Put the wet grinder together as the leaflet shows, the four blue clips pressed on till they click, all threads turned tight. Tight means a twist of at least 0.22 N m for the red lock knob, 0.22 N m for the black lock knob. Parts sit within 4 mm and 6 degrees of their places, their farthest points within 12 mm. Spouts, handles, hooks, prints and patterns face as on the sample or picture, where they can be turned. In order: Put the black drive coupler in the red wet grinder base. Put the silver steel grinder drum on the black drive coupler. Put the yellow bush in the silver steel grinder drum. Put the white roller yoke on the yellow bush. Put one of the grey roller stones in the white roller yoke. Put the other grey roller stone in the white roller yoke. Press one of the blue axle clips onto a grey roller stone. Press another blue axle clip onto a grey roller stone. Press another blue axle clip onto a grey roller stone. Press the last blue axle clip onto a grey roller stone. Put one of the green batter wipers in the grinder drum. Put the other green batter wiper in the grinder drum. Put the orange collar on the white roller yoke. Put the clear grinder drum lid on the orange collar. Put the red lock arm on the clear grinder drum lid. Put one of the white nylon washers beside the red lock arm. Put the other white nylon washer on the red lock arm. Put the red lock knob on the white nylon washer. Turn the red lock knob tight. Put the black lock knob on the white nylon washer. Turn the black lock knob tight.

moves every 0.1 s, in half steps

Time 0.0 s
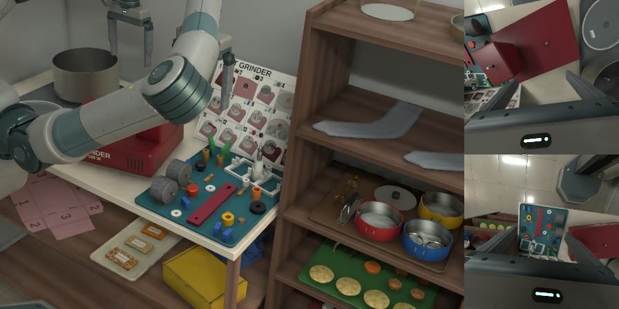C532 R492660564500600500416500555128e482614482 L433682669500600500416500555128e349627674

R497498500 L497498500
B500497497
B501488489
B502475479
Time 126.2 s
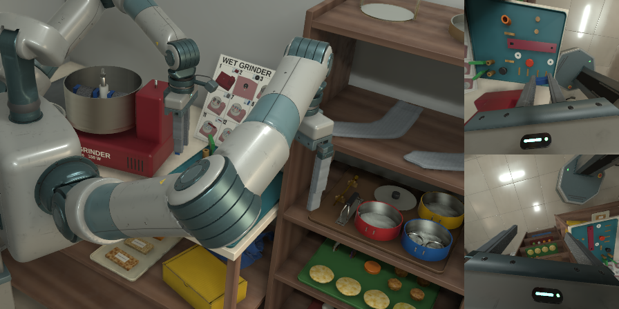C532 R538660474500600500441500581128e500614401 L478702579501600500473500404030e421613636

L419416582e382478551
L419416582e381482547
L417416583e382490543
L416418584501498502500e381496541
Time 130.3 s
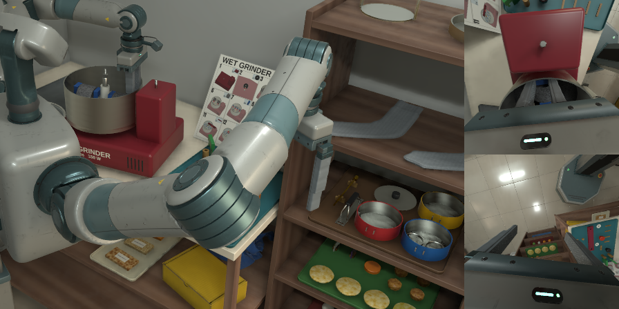C532 R538660474500600500441500581128e500614401 L438708649500600501475501403030e355641666

L498538501
L498534501
L496520501
L496506501
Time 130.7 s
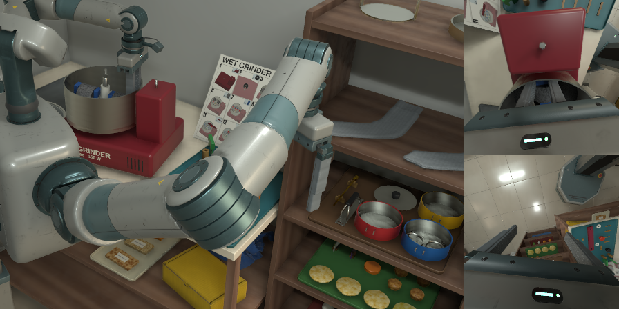C532 R538660473500600500441500581128e500614401 L438709649499600501475501403030e356641666

L494492502
L494480502
L496478499499500498500
L496482499
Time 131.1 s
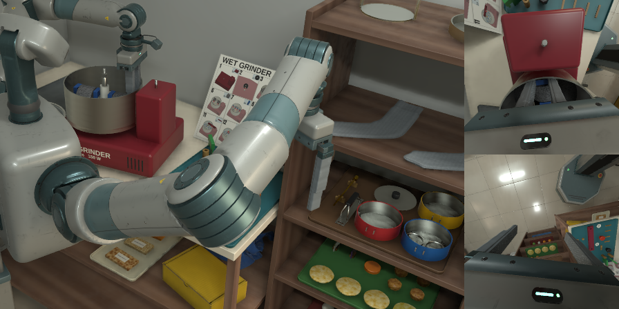C532 R538660474500600500441500581128e500615401 L438707649501600499475499403031e353642666

hold
hold
hold
hold
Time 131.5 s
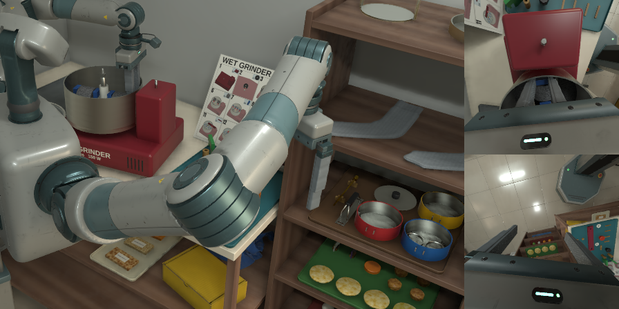C532 R538660474500600500441500581128e500614401 L437707649502600500475500403030e353642666

L497496499501500504510
L497492499501500504507
L497464499
L499426498e509466490
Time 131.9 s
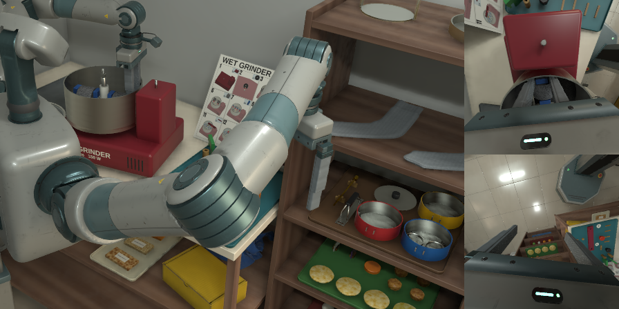C532 R538660474500600500441500581128e500614401 L437705649500600500475500403037e354641665

L504394499500506500500e509450484
L512378498500512500500
L530376500500522500500
L551382501501530502500
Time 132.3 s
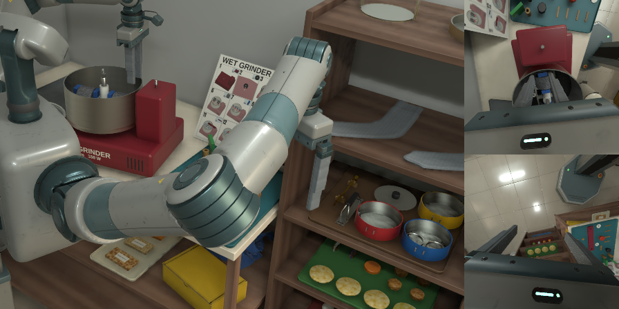C532 R538660474500600500441500581128e500614401 L439687649500600500470500405037e356632663

L580406503501538502500
L601436504501542502491e608454482
L620468503500542500500e623466481
L629490504500542500500e627480481
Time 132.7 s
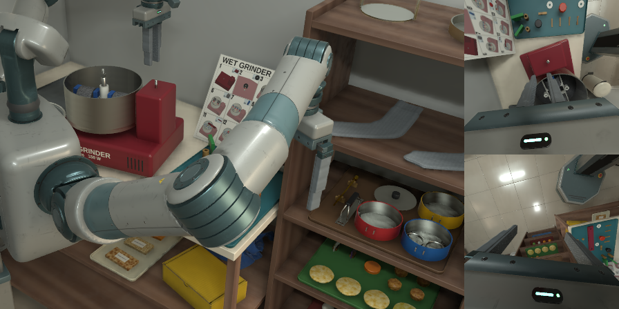C532 R538660474500600500441500581128e500614401 L455674650499600500449499414028e372624660

L629520504500540500500e626500484
L621548505500540500500e619518489
L604574505502542499500e600534495
L589592504501546497500e585546501
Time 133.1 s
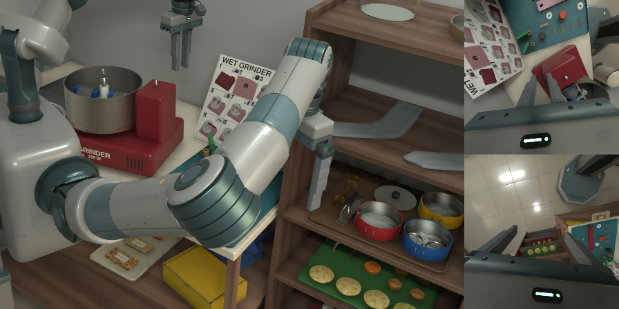C532 R538660474500600500441500581128e500614401 L475680651498600499431498428028e393625657

L574606505501546497500e570556506
L563618503499544498500e562562507
L555626504502542499500
L550630503502542499500
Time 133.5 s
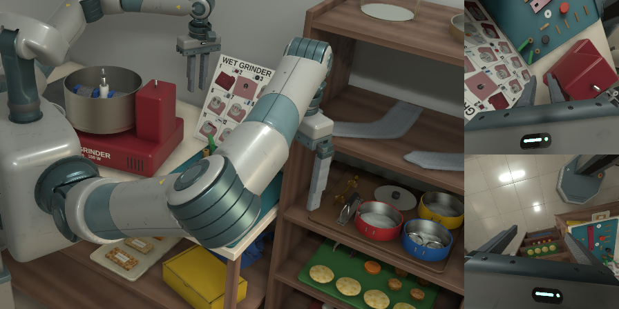C532 R538660474500600500441500581128e500614401 L487698651498600500415498448028e404634658

L546630503501540497500
L546628503499538498500
L541618502499536498500
L537604502500532500500e545556494
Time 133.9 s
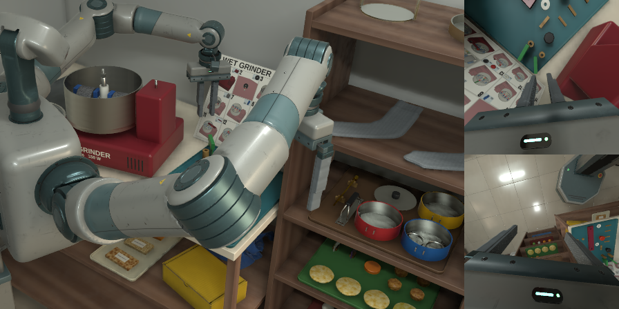C532 R538660474500600500441500581128e500615401 L495720652498600500405498469028e412647659

L526578501500524500500
L517554500502516499500
L509530501
hold
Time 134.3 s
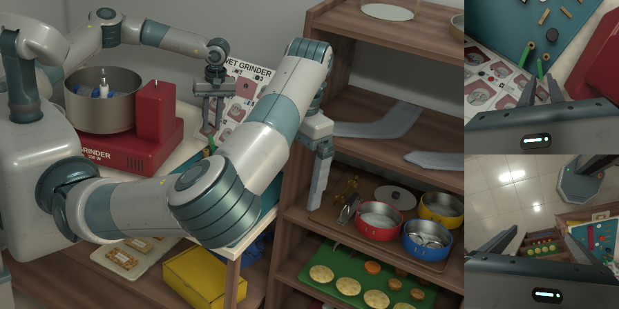C532 R538660474500600500441500581128e500615401 L499731652498600501402498480028e416652658

L500502500499502498500
L498498501
hold
hold
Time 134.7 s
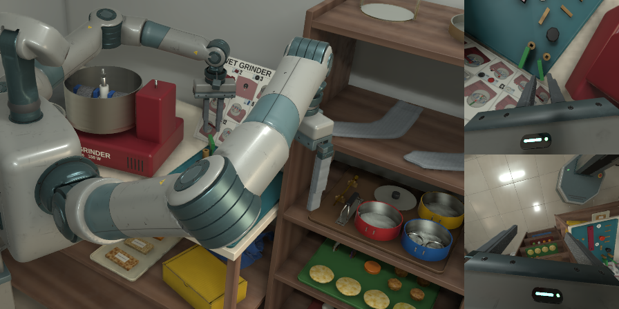C532 R538660474500600500441500581128e500615401 L500732652499600501402499481028e416653659

L498518501
L496538501
L496554501
L496554501
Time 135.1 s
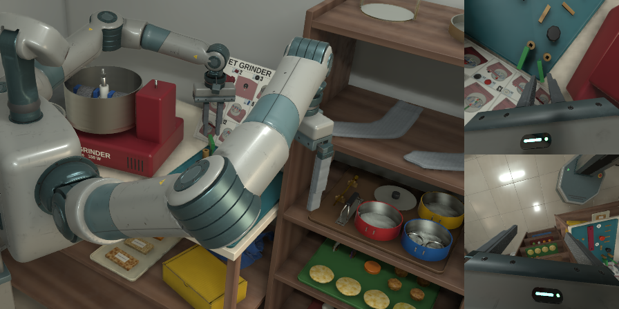C532 R538660474500600500441500581128e500615401 L500736652499600501402499481028e417655659

L497542499
L497528499500500500500
L497514499
hold
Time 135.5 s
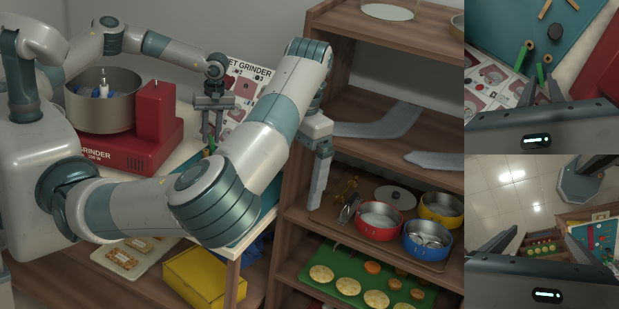C532 R538660474500600500441500581128e500615401 L500742652498600501402498481028e417659659

hold
L498498501500500500472
hold
hold
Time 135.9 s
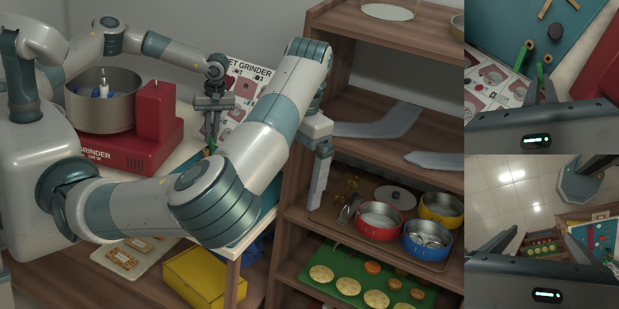C532 R538660474500600500441500581128e500615401 L500743652498600501402498481011e417659659

hold
hold
L497488499
L497470499
L497434499
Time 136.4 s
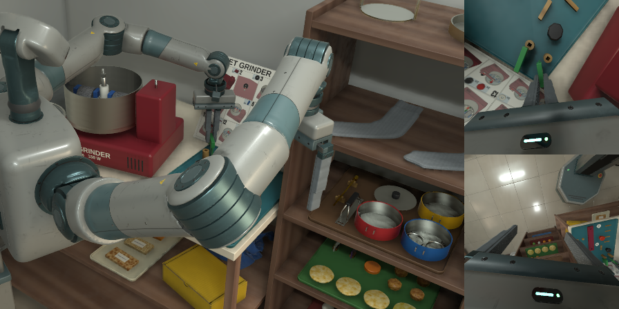C532 R538660474500600500441500581128e500615401 L500740652498600501402498481011e417658659

L496410501
L498422501
L496452499
L497484499
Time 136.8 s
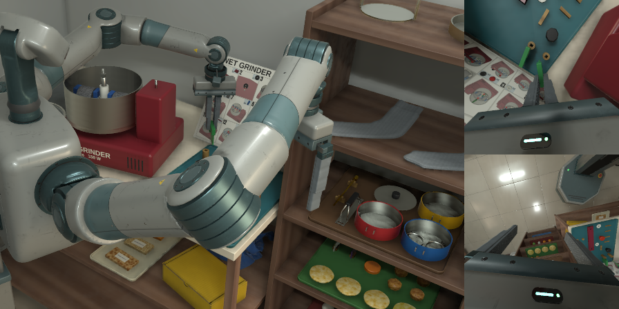C532 R538660474500600500441500581128e500615401 L500729652498600501402498481011e416652659

hold
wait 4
L496498501
hold
hold
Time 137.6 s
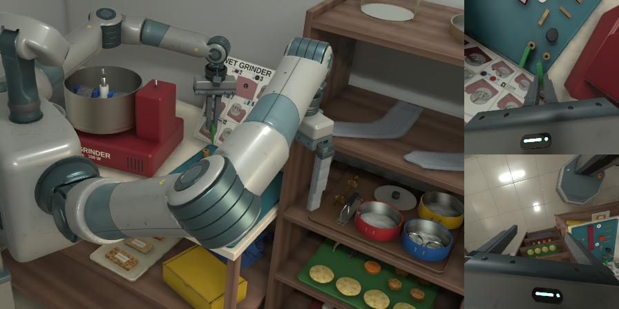C532 R538660474500600500441500581128e500615401 L500729652498600501402498481011e416652659

L485454499500504500500e491476499
L471408498500508500500e474450499
L460368495499512498500e461432499
L455358493499512498500e461432497
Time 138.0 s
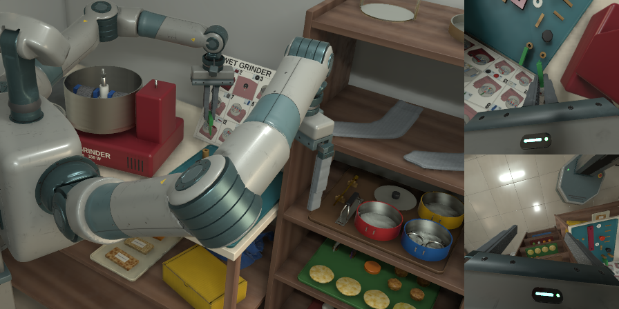C532 R538660474500600500441500581128e500615401 L497718652499600501401499484011e412646659

L455358493498512501500e464436494
L456360495498512501500e469436490
L453362494498512501500
L447362494500512500500
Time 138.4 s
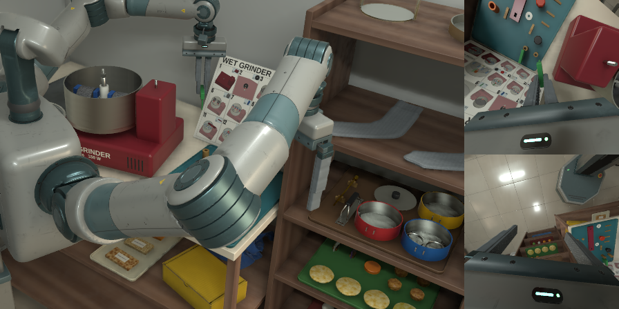C532 R538660474500600500441500581128e500614401 L490695651499600500400499491011e405635658

L430370489500512500500
L415380488500514500500
L395400485500514500500
L381420484500514500500e407470508
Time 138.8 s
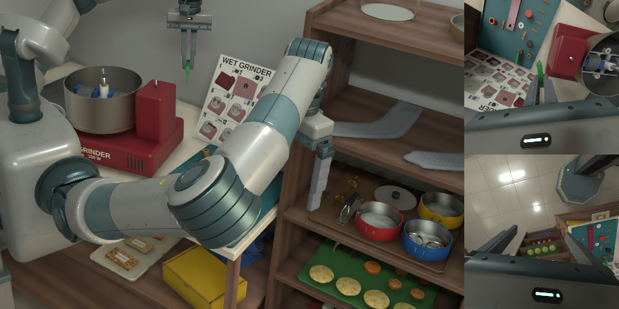C532 R538660474500600500441500581128e500614401 L477674649500600501400500499011e395627658

L368444482499514503500
L359464481499514503500
L355486480498514501500
L352502479498512501500e377528519
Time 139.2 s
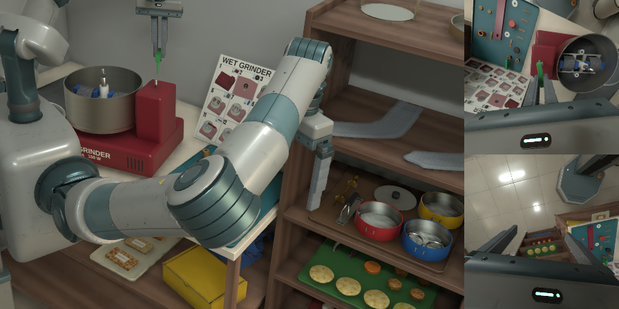C532 R538660474500600500441500581128e500614401 L455667646500600501400500507011e375626660

L355518480498512501500e376540517
L358532479499514503500e379546512
L367554478499514503500e385560512
L376572481499512503500e388568509
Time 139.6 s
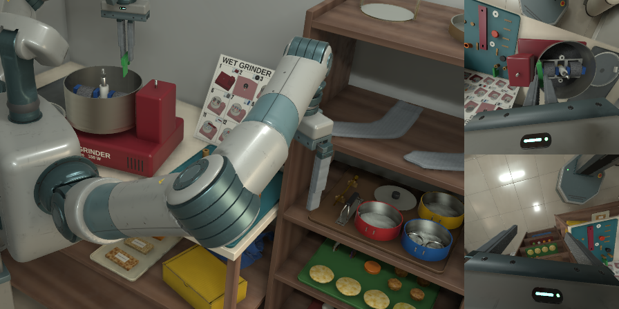C532 R538660474500600500441500581128e500615401 L432671643500600501401500515011e355633663

L392594484498512501500
L408608487498512501500
L425610487498510501500
L438600488498508501500
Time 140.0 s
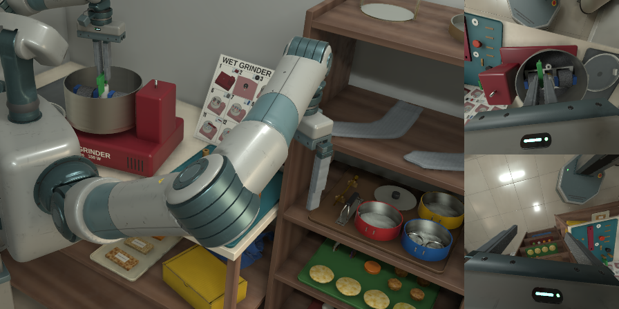C532 R538660474500600500441500581128e500614401 L416688641500600500402500521011e338646664

L454576491500506500500
L468554493500506500500
L482530496
hold
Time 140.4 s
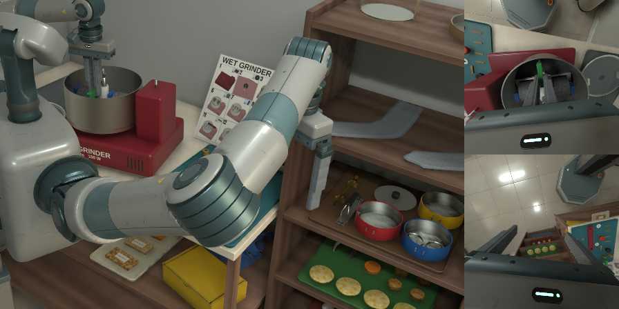C532 R538660474500600500441500581128e500614401 L410699640500600500403500524011e331654663

hold
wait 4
L499498498
hold
hold
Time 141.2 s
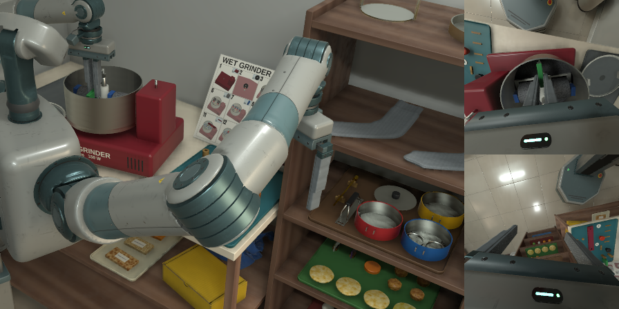C532 R538660474500600500441500581128e500614401 L410699640500600500403500525011e331654663

L501520496
L500538494
L500546494
L499536496
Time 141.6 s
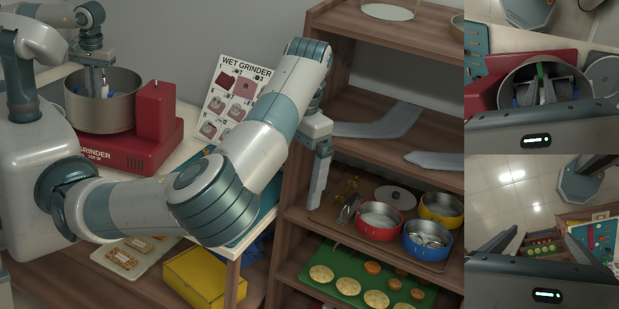C532 R538660474500600500441500581128e500614401 L410705639500600500403500525011e331656663

L499528498
L497522499
hold
L499510498
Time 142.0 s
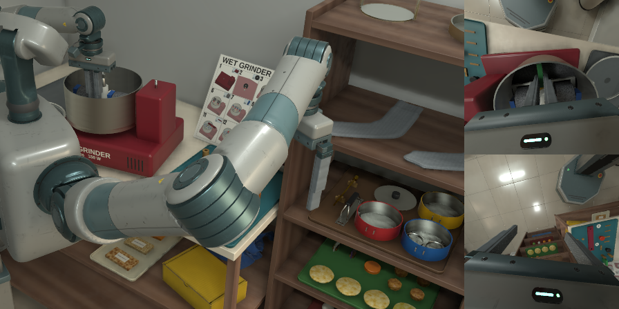C532 R538660474500600500441500581128e500614401 L410708639500600501403500525011e330658663

hold
hold
hold
L499512496504500499500
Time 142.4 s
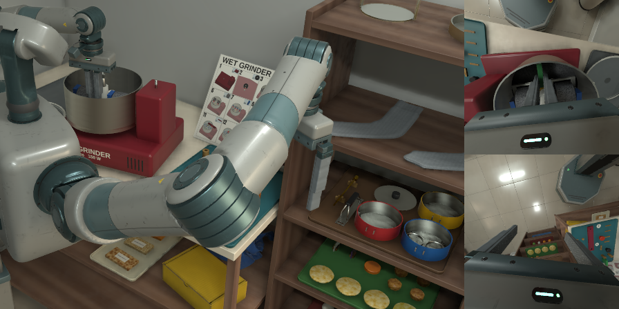C532 R538660474500600500441500581128e500614401 L410708639500600501403500524011e331658663

L498520494508500497500e497498499
L498532494508500497500
L499536496
L497530497
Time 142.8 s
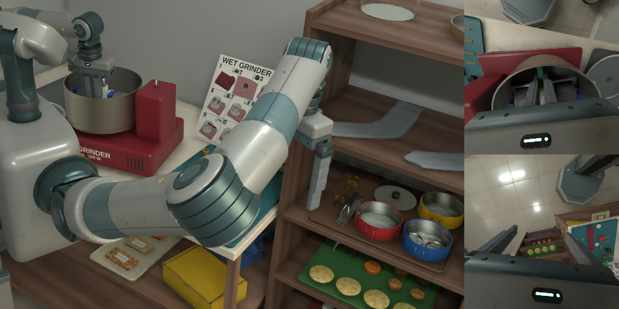C532 R538660474500600500441500581128e500614401 L410711639501600505403500524011e330657663

hold
L496524495500500500500
hold
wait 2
L493506498494506502500
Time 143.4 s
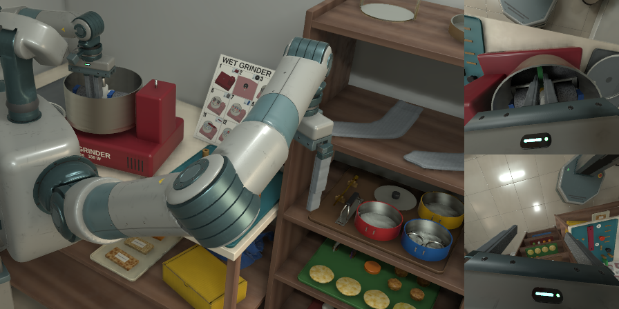C532 R538660474500600500441500581128e500614401 L410711639501600505403500524011e330658663

L491492499491512503500
L491488499488512502500
L493488498491508503510
hold
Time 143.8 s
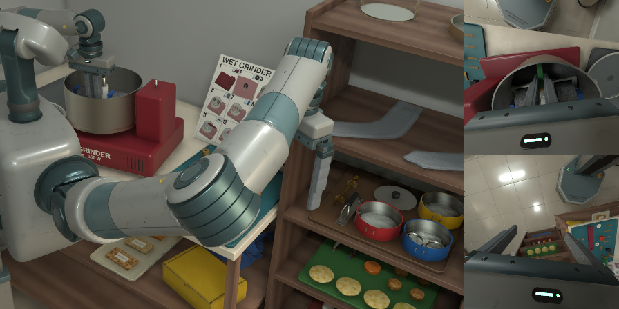C532 R538660474500600500441500581128e500614401 L409710639500600500404500529021e329658663

hold
hold
L500494500
L508462499
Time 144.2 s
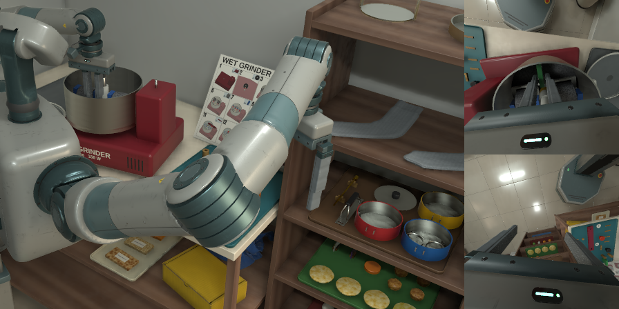C532 R538660474500600500441500581128e500614401 L409709639500600500405500530021e330658663

L521426499
L550400497e563434509
L575396496500502500500e584420510
L595400497500504500500e602410506
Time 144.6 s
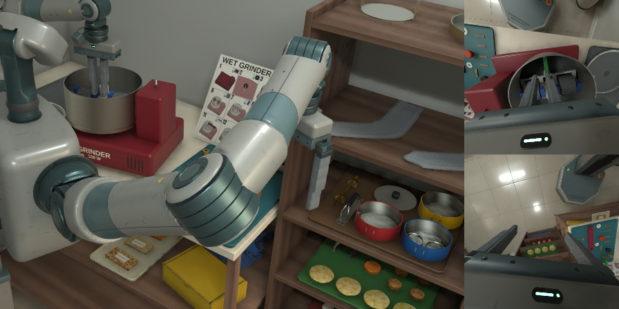C532 R537660474500600500441500581128e500614401 L416696639500600500405500530021e338649664

L603402497500504500507
L607406497
L609410496501504497500
L616420496
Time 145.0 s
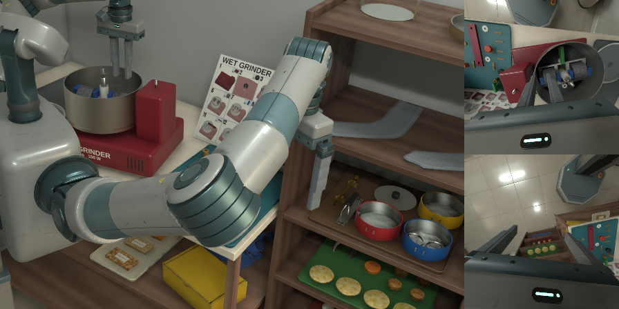C532 R538660474500600500441500581128e500614401 L434680639499600499405500532028e356636664

L622430496501504497500e618438480
L628446496e623446477
L633466496499502498500e625458474
L635494496499502498500e623478476
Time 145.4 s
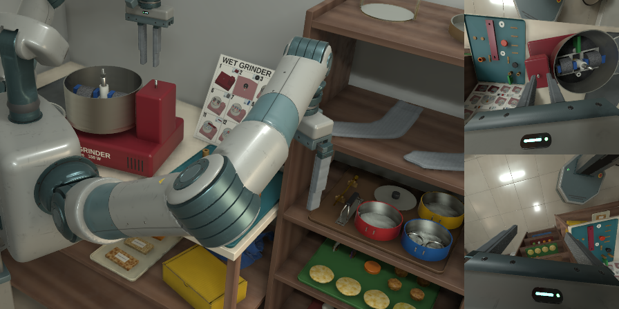C532 R538660474500600500441500581128e500614401 L455670638500600499406500534028e376626661

L633522498499504498500e620494480
L625552497501504497500
L613576500501504497500
L599596498
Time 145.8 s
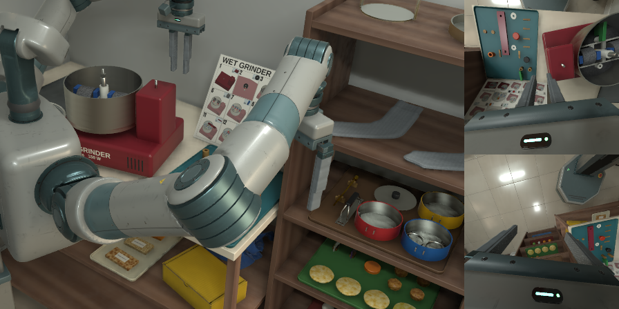C532 R538660474500600500441500581128e500614401 L476676638500600499407500536028e395626658

L587610500501504497500
L578618499
L572622499499504498500e565558498
L570624500
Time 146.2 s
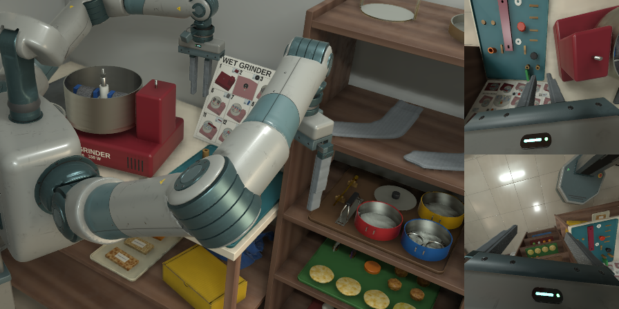C532 R538660474500600500441500581128e500614401 L491695637500600499407500537028e408635657

L568624501
L568624499501502497500
L568620499501504497500
L561612499
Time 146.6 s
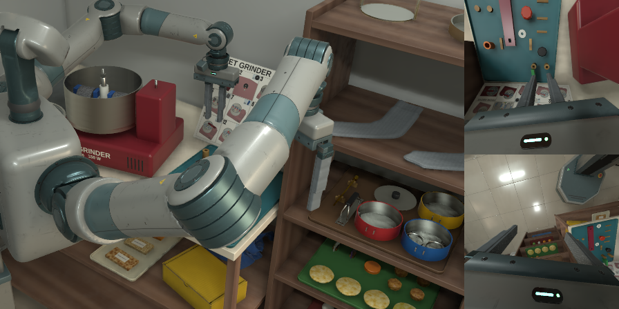C532 R538660474500600500441500581128e500614401 L503716637500600499408501539028e419646655

L555598499e557558481
L540574500499502498500e543544484
L527550499e529528487
L515528499
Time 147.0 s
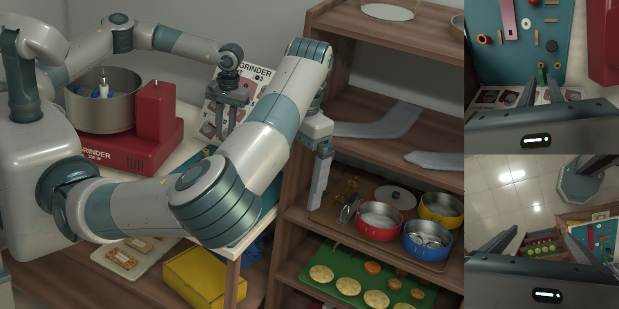C532 R538660474500600500441500581128e500614401 L511730637500600498408501540028e427654653

hold
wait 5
L496498501
hold
hold
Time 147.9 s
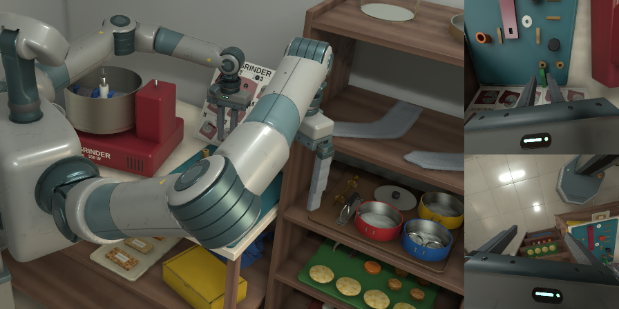C532 R538660474500600500441500581128e500614401 L512732637501600498408501540028e427655653

L494506502
L493516505502502499500
L493528505
L495536504
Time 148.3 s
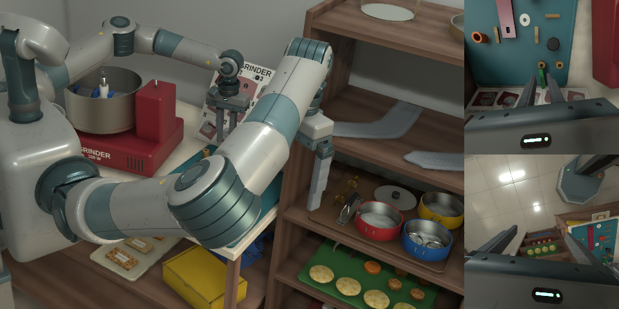C532 R538660474500600500441500581128e500614401 L511735638501600499409501541028e427656653

L496542501
L496542501
L498534501
L497526499
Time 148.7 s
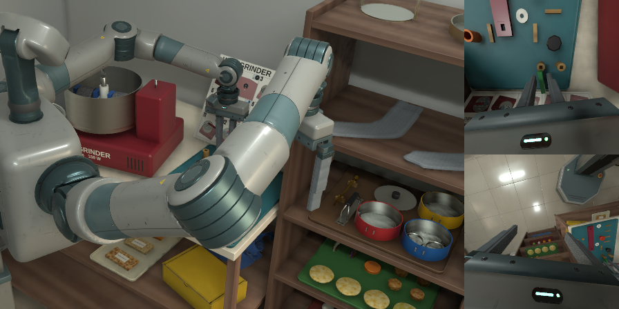C532 R538660474500600500441500581128e500614401 L511741638501600499409501541028e427660653

hold
hold
hold
L498498501500500500472
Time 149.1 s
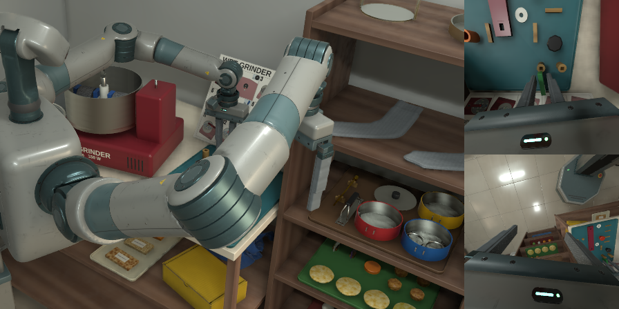C532 R538660474500600500441500581128e500614401 L511743638501600499409501541028e428661654

hold
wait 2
L496496501
L496486501
L496470501
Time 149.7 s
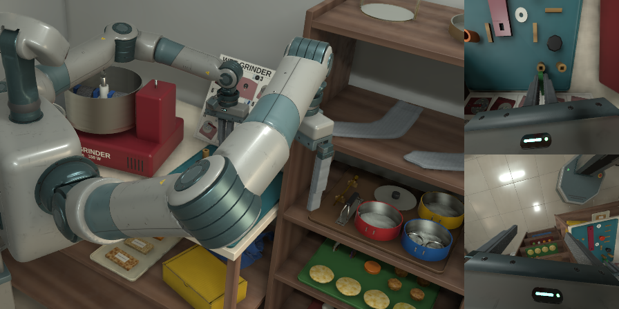C532 R538660474500600500441500581128e500614401 L511742638501600499409501541011e428660653

L498436501
L497410499
L497422499
L496452499
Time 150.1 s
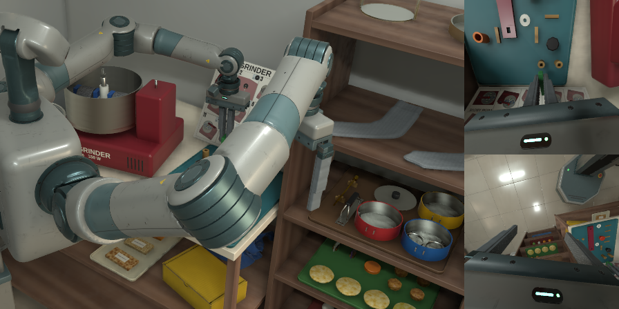C532 R538660474500600500441500581128e500614401 L511731638501600499409501541011e427655653

hold
hold
hold
hold
